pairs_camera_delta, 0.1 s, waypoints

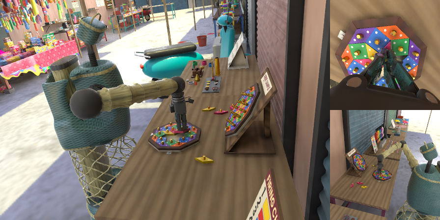R 89 85 1359, 14 90 41, 17 39 -91, 6. Base. Camera 707, -15 -90 -41

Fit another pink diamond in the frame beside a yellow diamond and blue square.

position x=+1 y=+3 z=+1 rotation rx=-0.1 ry=-0.3 rz=-0.2 grip=-6 | base forward=+0 left=+0 turn_left=+0.0
